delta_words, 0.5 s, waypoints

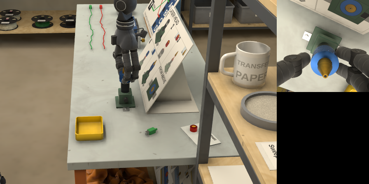R -34 731 1483, 0 100 0, 44 0 -90, 41, tips 0 -32 176, 15 31 178, -15 31 178. Camera 849, 1 48 88, 100 -2 0

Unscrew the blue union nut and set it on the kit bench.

R right 2 up 1 near 1 cw 55 open 4t500498500i500500500m500502500
